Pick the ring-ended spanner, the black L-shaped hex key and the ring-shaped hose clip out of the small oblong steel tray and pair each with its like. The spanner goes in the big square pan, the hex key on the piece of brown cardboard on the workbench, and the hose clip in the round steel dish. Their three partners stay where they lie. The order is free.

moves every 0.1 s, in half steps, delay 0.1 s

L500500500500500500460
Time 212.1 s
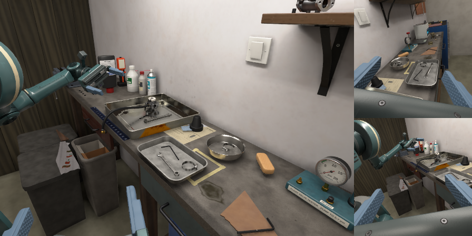C525 R472552299470507595595497530110e428584218 L441553443585507448450542424110e348573416

L509504492501500502460
L521510479501502504460
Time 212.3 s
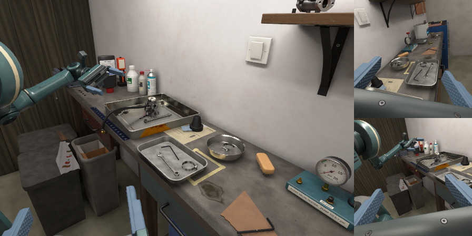C525 R472552299470507595595497530110e428584218 L442553442585508448450542424100e349573416

L541518462505504512460
L556526449510506523460
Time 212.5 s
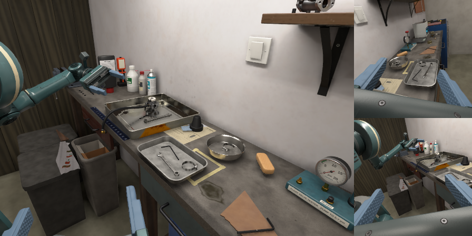C525 R472552299470507595595497530110e428584218 L446555438584512447447541426082e349573417

L565532438513506531460
L568534435516508534500
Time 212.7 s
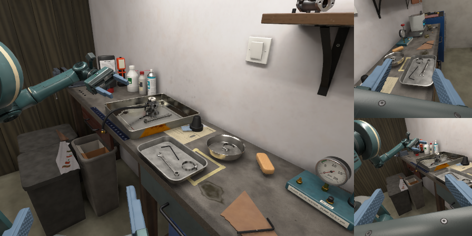C525 R472552299470507595595497530110e428584218 L451557434581521446442539428069e349572419

L570536434515508535500
L568538435515508535500e547452557
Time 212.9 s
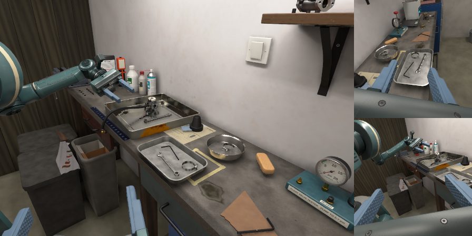C525 R472552299470507595595497530110e428584218 L458561426576534445435536432051e351567423

L567538434515508535500e563454557
L568538435516508534500
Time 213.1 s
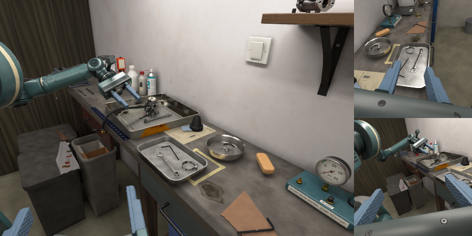C525 R472552299470507595595497530110e428584218 L468566417567549445428529437042e359559433

L567540437516508534500
L567542437515508535500
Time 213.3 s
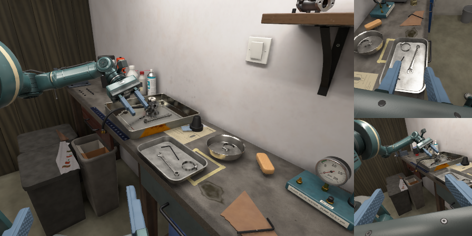C525 R472552299470507595595497530110e427584218 L475571410559560446422523441042e368551439

L567546439515508535500
L567548439516508534500
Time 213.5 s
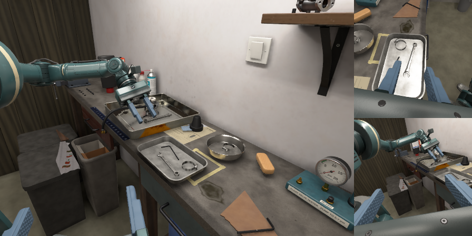C525 R472552299470507595595497530110e427584218 L480574405551568447419517444042e374546442

L564552442516508534500
L557558450515506532500
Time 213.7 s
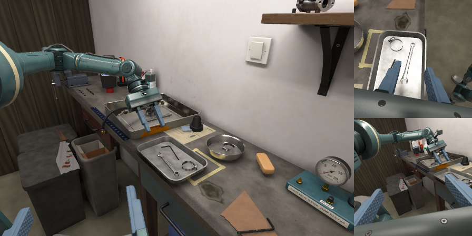C525 R472552299470507595595497530110e427584218 L487580398540577450415510448042e389533446

L544556462511504525500
L527548476505502515500e583454468
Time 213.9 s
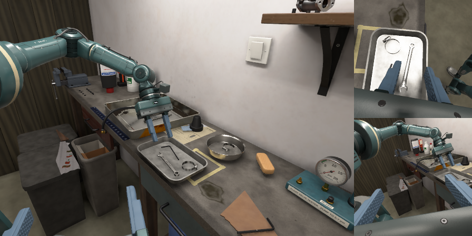C525 R472552299470507595595498530110e427584218 L494587392528584454413502450042e412515441

L514532488502502506500
hold
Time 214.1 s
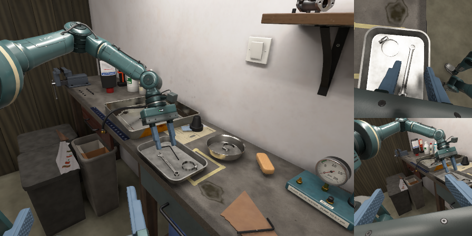C525 R472552299470507595595498530110e427584218 L495591391526585454413500451042e415513440

hold
L501498502
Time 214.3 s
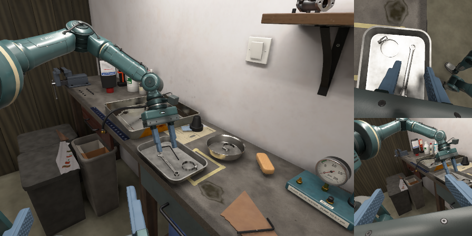C525 R472552299470507595595497530110e428584218 L496592391525585455413500451042e418512439

hold
hold
L501512502500500500477
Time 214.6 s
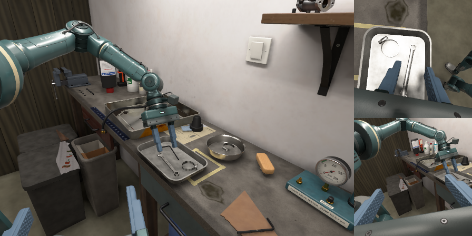C525 R472552299470507595595497530110e428584218 L496591391526585455413500451042e417512439

L503524503
L503536503500498500500e518502493
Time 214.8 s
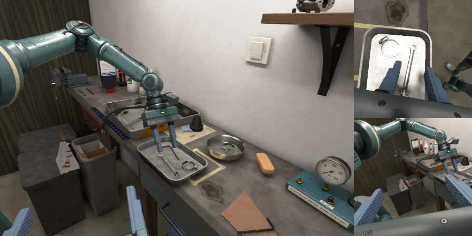C525 R472552299470507595595497530110e428584218 L496592391526585455413500451037e418513439

L503544503e525500489
L501540504
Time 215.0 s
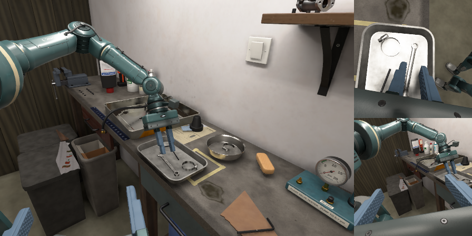C525 R472552299470507595595497530110e428584218 L496596391526585455413500451019e420513438

L500530503
L500516500
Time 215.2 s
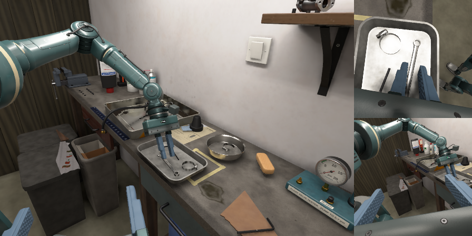C525 R472552299470507595595497530110e428584218 L496601392526585455413500451019e422514437

hold
hold
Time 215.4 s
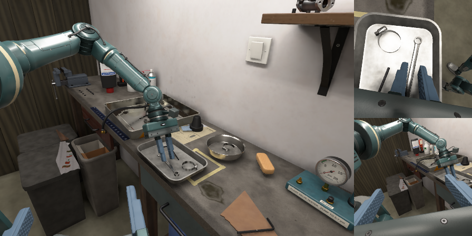C525 R472552299470507595595497530110e428584218 L496603391526585455413500451019e423514437

hold
L500502500
L500506500500498503500
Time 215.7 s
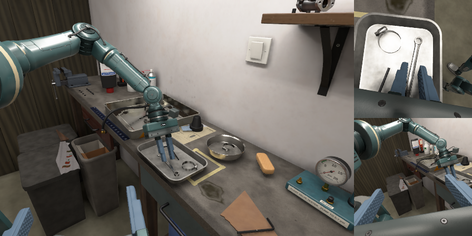C525 R472552299470507595595497530110e428584218 L497603391526585455413500451019e423514437

L500508500
L499510498
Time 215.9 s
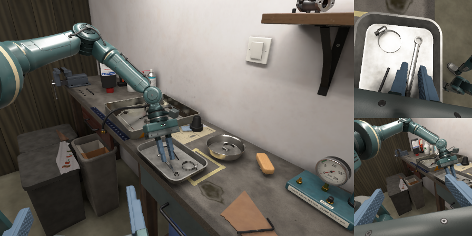C525 R472552299470507595595497530110e428584218 L497603391526585455413500450019e423514437

L499510498
L500510500
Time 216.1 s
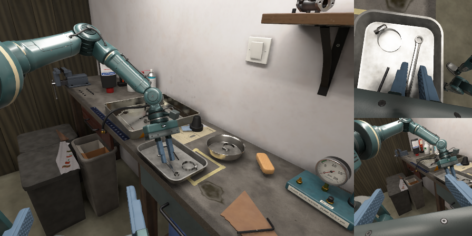C525 R472552299470507595595497530110e428584218 L496604391525586455414499450019e424515436

L501510502
L500512500
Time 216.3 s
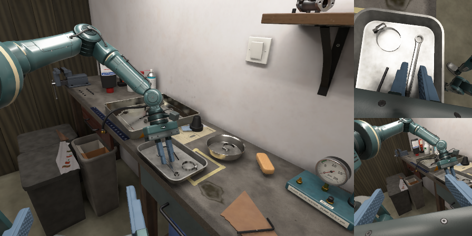C525 R472552299470507595595497530110e428584218 L496606391525586455414499450019e424515436

L500500500
hold
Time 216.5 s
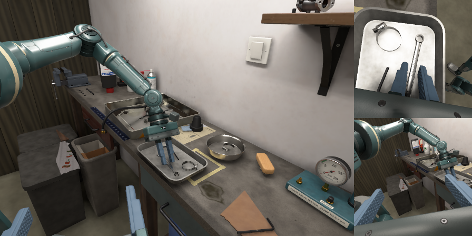C525 R472552299470507595595497530110e428584218 L496606391526586455413500450019e424515436

hold
hold
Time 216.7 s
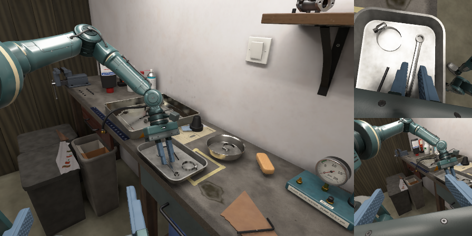C525 R472552299470507595595498530110e427584218 L497606391526586455414499450019e424515436

hold
hold
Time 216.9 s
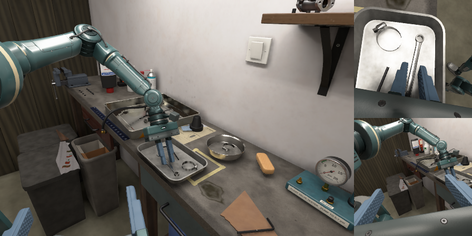C525 R472552299470507595595497530110e428584218 L496606391525586455413499450019e424515436

L500500500500500500481
hold
hold
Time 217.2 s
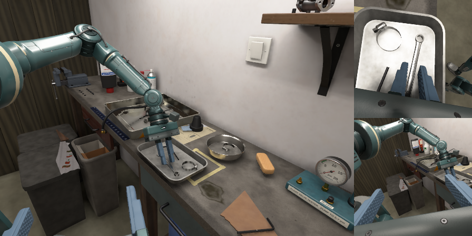C525 R472552299470507595595497530110e428584218 L496606391525586455413499450015e424515436

hold
L500498500
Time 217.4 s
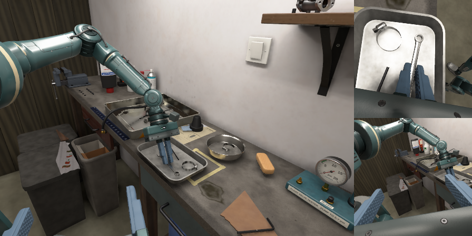C525 R472552299470507595595497530110e428584218 L496606391525586455413499450009e424515436

L499488498
L499474498
